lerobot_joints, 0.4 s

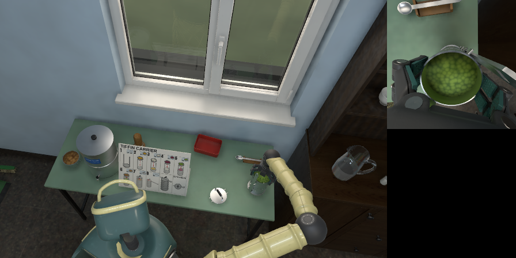R joints 118 42 42 95 111 62 41, 796 -305 154, 0 0 -100, -3 -100 0, 102. Torso joints 646. Base. Camera -100 -300 1735, 51 26 -82, 51 -86 4
{"j1.pos": 117.9, "j2.pos": 41.7, "j3.pos": 42.3, "j4.pos": 94.8, "j5.pos": 110.5, "j6.pos": 61.7, "j7.pos": 41.1, "grip.pos": 91, "t1.pos": 646.3, "forward.pos": 0.0, "left.pos": 0.0, "turn_left.pos": 0.0}

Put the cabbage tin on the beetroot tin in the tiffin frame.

{"j1.pos": 118.0, "j2.pos": 41.6, "j3.pos": 42.1, "j4.pos": 95.0, "j5.pos": 110.0, "j6.pos": 61.4, "j7.pos": 41.5, "grip.pos": 100, "t1.pos": 646.2, "forward.pos": 0.0, "left.pos": 0.0, "turn_left.pos": 0.0}
